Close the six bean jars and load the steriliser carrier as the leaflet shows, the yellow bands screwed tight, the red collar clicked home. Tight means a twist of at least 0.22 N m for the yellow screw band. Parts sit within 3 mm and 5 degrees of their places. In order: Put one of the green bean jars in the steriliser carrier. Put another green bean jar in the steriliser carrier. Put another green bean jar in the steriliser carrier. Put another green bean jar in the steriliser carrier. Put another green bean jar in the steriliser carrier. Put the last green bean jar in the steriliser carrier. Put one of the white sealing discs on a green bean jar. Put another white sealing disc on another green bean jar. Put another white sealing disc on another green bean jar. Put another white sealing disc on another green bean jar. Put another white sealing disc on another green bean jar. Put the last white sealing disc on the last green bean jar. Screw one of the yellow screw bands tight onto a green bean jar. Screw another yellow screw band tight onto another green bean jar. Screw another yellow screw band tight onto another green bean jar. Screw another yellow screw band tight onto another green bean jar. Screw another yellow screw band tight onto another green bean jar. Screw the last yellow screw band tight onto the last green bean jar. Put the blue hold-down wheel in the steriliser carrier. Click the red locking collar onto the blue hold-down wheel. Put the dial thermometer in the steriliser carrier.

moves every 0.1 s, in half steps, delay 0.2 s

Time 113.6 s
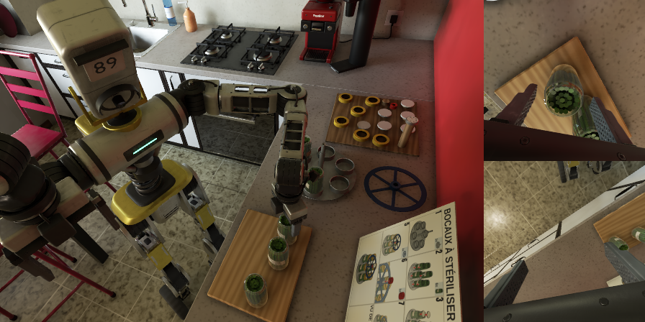C546 R420610308500600500570500572110e352578306 L514687360500600500535500406076e524633431

L500506500
hold
L500498500500498500467
hold
hold
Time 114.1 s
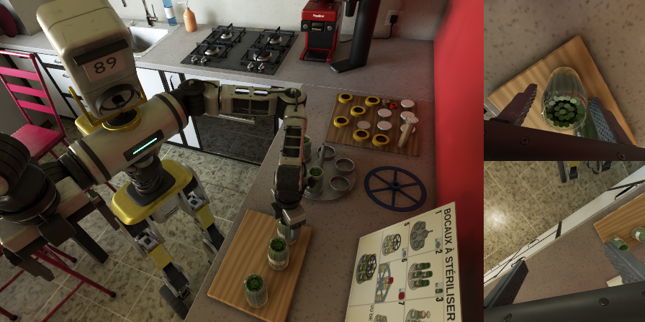C546 R420610308500600500570500572110e352578306 L514690360500600500535500406076e524634431

L500500500
hold
hold
hold
hold
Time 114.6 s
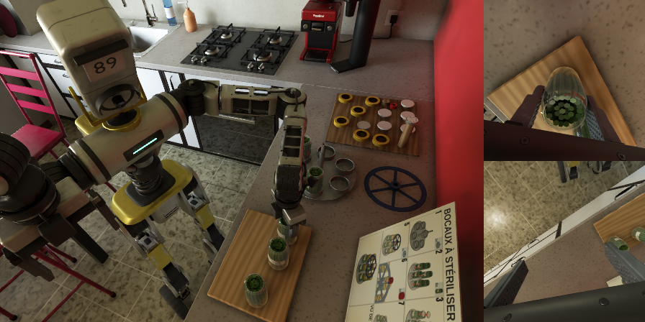C546 R420610308500600500570500572110e352578306 L514690360500600500536500407057e524634431

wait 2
L509472510499502502500
L521442523
L539426542498502499500
L554428558501504498500
L563432568
L563434568500504500500
